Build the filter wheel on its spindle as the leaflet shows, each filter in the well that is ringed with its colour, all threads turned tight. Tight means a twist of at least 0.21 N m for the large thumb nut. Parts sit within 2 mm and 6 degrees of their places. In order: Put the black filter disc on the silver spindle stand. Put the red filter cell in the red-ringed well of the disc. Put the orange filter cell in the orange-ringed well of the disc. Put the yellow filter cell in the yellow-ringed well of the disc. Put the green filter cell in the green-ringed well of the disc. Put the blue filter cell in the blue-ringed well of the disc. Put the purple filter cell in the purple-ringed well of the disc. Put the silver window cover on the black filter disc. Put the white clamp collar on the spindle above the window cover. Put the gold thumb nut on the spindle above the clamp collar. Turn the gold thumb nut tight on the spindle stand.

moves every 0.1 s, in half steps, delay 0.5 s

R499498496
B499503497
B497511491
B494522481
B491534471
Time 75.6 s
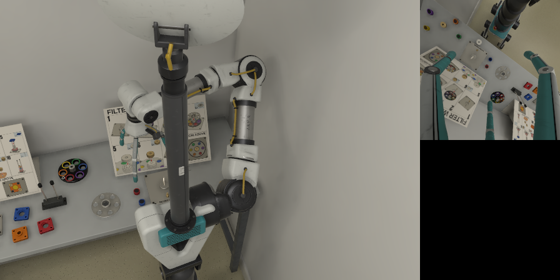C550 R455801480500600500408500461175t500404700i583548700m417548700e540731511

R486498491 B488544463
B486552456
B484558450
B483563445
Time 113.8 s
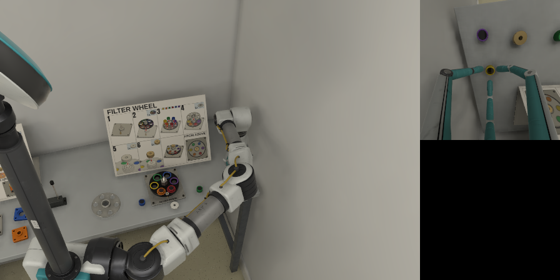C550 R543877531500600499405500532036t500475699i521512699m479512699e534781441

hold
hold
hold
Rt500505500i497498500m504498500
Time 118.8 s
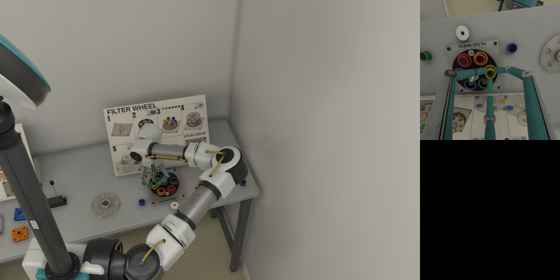C550 R459873502500600500405500532021t500484699i516509699m486509699e526768447

hold
Rt500503499i495498499m504497499
R499498499t500499500i500500501m500499500
Ri501500500m499500500
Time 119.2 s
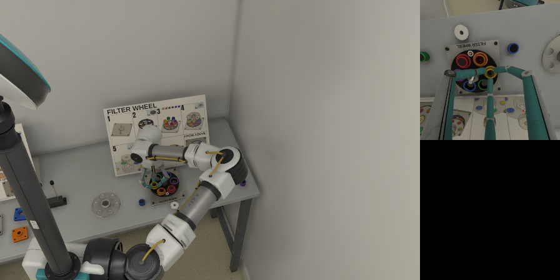C550 R459874501500600500405500532021t500483699i516508699m486509699e526769447

Rt500498500i501500500m499501500
Rt500498500i502501500m498501500
Rt500497500i502501500m498502500
Rt500497500i504502500m497502500
hold
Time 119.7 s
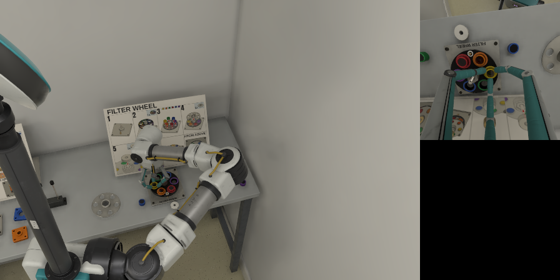C550 R459874501500600500405500532023t500482699i517509700m485509699e526769447

hold
hold
R497490497t500499500i499500500m499500500
R497474497i499501500m498500500
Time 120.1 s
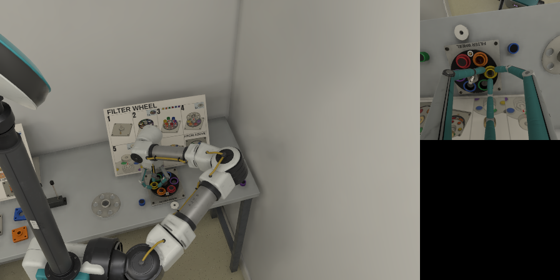C550 R459874501500600500405500532029t500479699i519510699m483511699e526769447

R504450499t500498500
R517426498i500501500e517464477
R543418499
R571422497
R599438496
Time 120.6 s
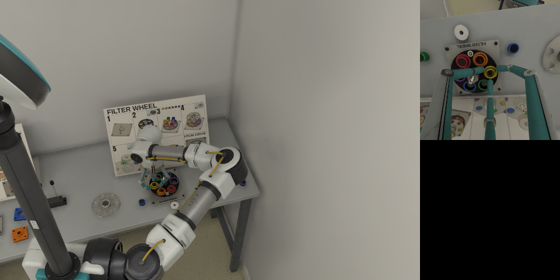C550 R459874501500600500405500532033t500477699i521511699m481512699e526769447

R619458497m499500500e567500431
R628478497500500500500e565508429
R630494497e563514429
R628514497e555522436
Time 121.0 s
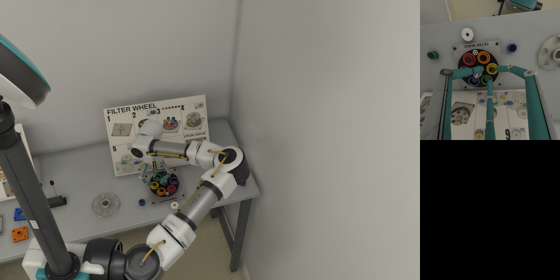C550 R463863502500600500405500532035t500476699i521512699m480512699e530764442

R623534498e546530447
R606556498
R581574497
R551578497
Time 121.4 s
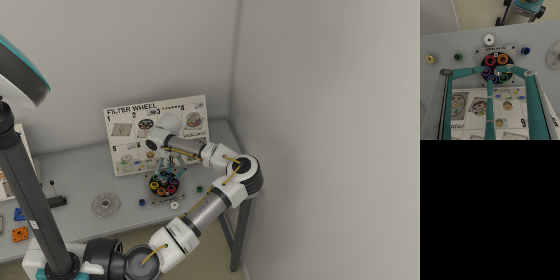C550 R482857501500600500405500532036t500476699i521512699m479512699e540764431

R527570497
R510550499
R501528499
hold
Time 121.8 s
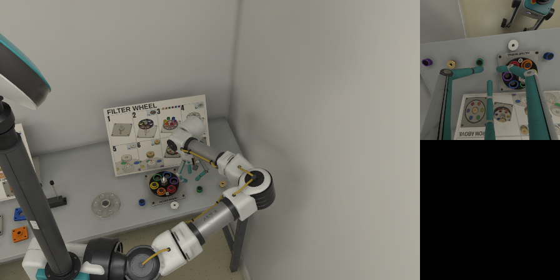C550 R501863501499600500405499532036t500476699i521512699m479512699e547769424

hold
hold
hold
R499506499
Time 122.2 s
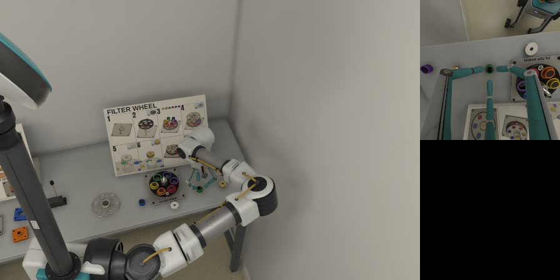C550 R506874501500600500405500532036t500476699i521512699m479512699e548773424

R499512499
R500520500
R497524500
R497520500
R497516500
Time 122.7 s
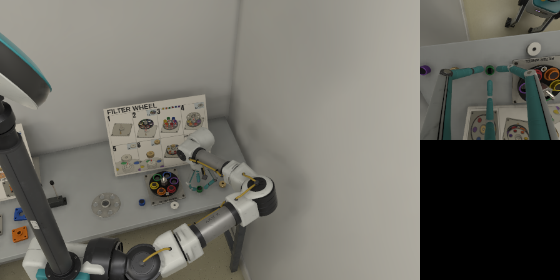C550 R506875501500600500405500532036t500476699i521512699m479512699e548774424

R499508499e497500503
hold
hold
hold
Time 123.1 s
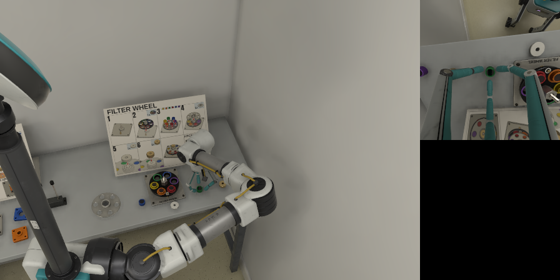C550 R506879501500600500405500532036t500476699i521512699m479512699e547775425

hold
Rt500502500i498499500m502499500
Rt500504500i496498500m504498500
hold
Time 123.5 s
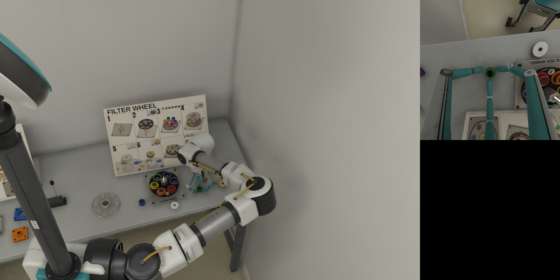C550 R506880501500600500405500532036t500476699i521512699m479512699e547775425

Rt500504500i496498500m504498500
Rt500504500i496497500m504498500
Ri496497500
Rt500499500i500499500m500501500
Rt500503499i495497498m505497498
Rt500507498i490494496m510494497
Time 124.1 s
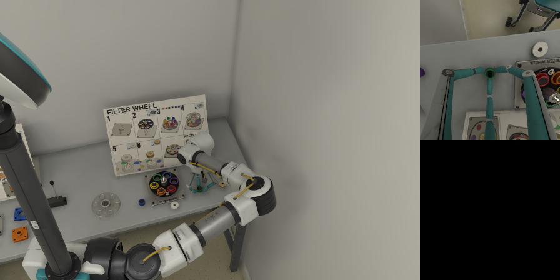C550 R506880501500600500405500532027t500480699i517510699m483510699e547775425

Ri491495497m509495497
R497494497
R497476497
R496452498
R490420501500498500500
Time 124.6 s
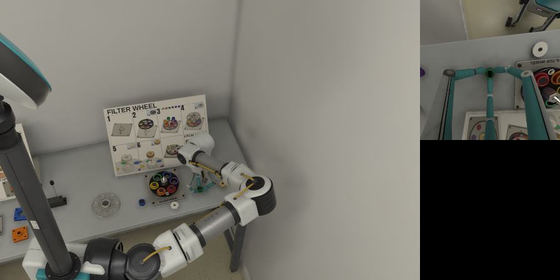C550 R506880501500600500405500532023t500481699i515508699m485509699e547775425

R482394501500494500500
R462376505500490500500e490452501
R439372510500488500500e480446513
R409390519500488500500e462448538
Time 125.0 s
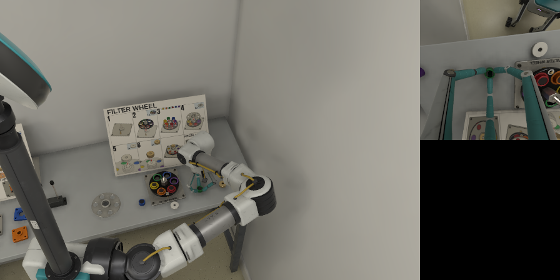C550 R506879501500600500405500532022t500482699i515508699m485508699e547774424

R384416525500486500500e445454558
R366450528499486499500e433466572
R356480532500486500500e421476583
R356516529500486500500
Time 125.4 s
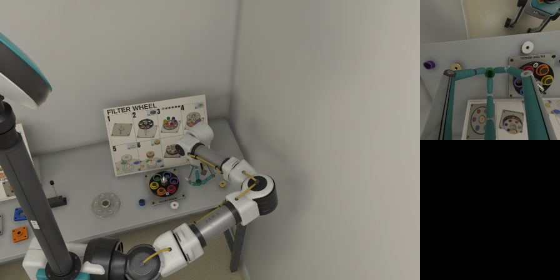C550 R503863502500600500404499529022t500482699i515508699m485508699e546767424

R366546528500486500500
R393578522500488500500
R421596515500490500500e452548555
R453594508501494501500e469544537
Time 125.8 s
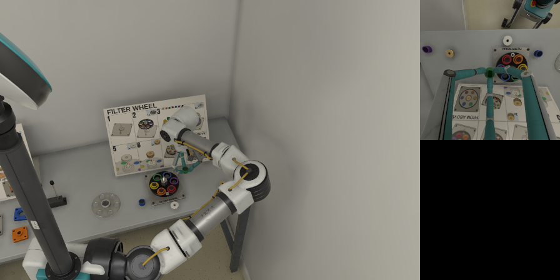C550 R485850506500600500402500522022t500482699i515508699m485508699e536761434

R474578502
R489550499501498501500
hold
hold
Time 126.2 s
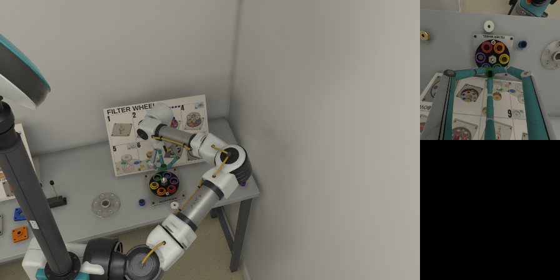C550 R465858511501600500401501515022t500482699i515508699m485508699e525764447

hold
hold
R499500496
R499504496
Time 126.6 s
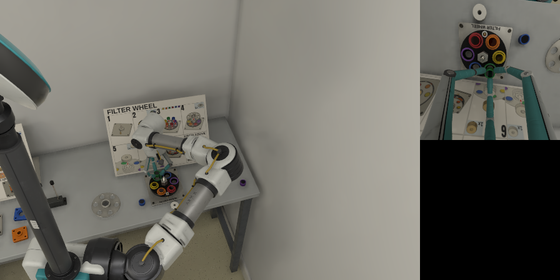C550 R461870512500600500401500513022t500482699i515508699m485508699e522768450

R499510496
R497512497
R497512497
R497510497
R499508499
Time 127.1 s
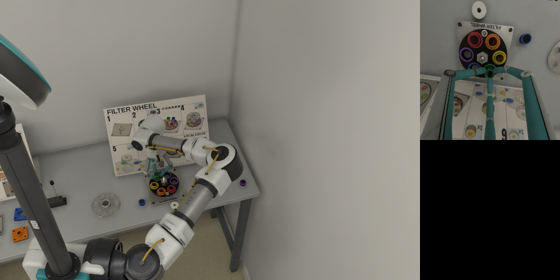C550 R461871512500600500401500512022t500482699i515508699m485508699e523769449

hold
hold
hold
Rt500505498i494496498m506497498
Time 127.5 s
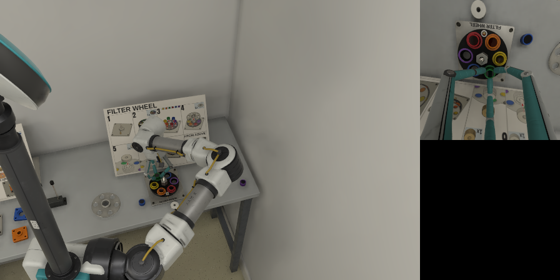C550 R461873512500600500401500512022t500482699i515508699m485508699e523770450

Rt500502499i498499499m502499499
Rt500499500i501500500m499500500
Rt500499500i501501500m499501500
Rt500498500i502501500m498501500
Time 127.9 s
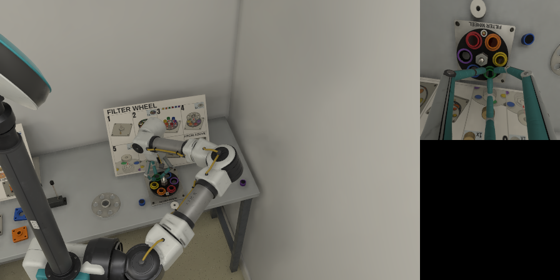C550 R461874512500600500401500512022t500482699i515508699m486508699e523770450

Rt500497500i502501500m498501500
Rt500496500i504502500m497502500
Rt500498500i504502500
Ri504502500
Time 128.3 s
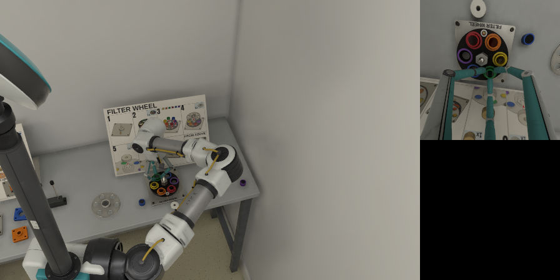C550 R461874512500600500401500512024t500481699i516509699m484509699e523770450

hold
R497494497i502501501
R497478497
R496456496i500501501
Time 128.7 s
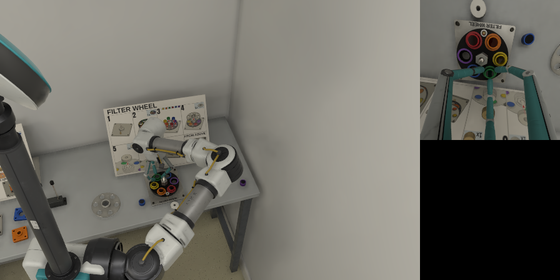C550 R461874512500600500401500512031t500477699i519510699m482511699e523770450

R491428484500510500500t500499500m499501500
R482410465500522500500i499500500e509454481
R465416432500536500500t500499501m498501501e512448475
R452436403500544500500e514452474
R442476383499550499500m499500500e511464479
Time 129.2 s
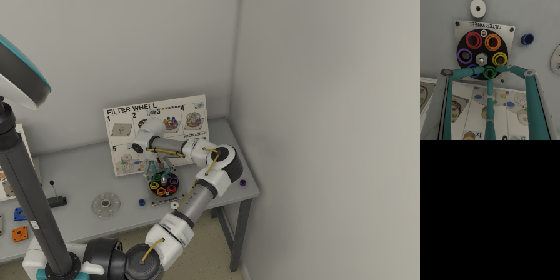C550 R461873512500600500401500512034t500477699i522512700m481511699e523769449

R442512380499554499500
R449552397497550500500
R462578423499544501500
R477584454499532501500
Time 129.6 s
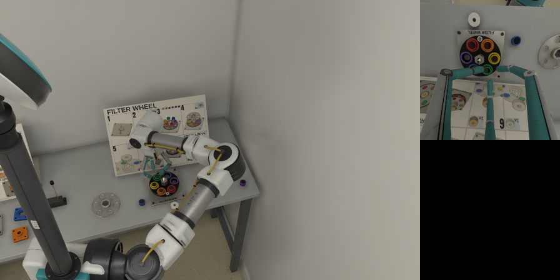C550 R458861506500600501403500524036t500476699i521512700m479512700e525762446

R487572474500520500500
R492546488500510500500
hold
R497508497
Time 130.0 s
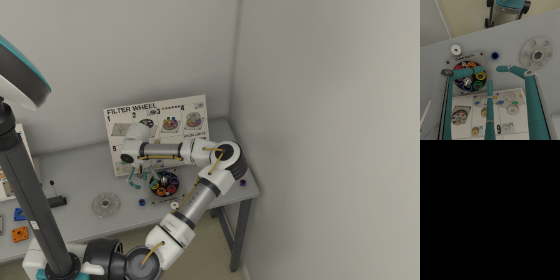C550 R450863488501600501413500550036t500476700i521512700m479512699e525761446

hold
hold
hold
R497506500e500498500
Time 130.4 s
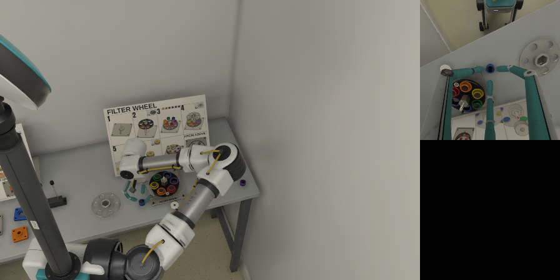C550 R447874484500600500420500560036t500476700i521512700m479512699e524766448

R499514501
R499522501
R499524499
R499522499
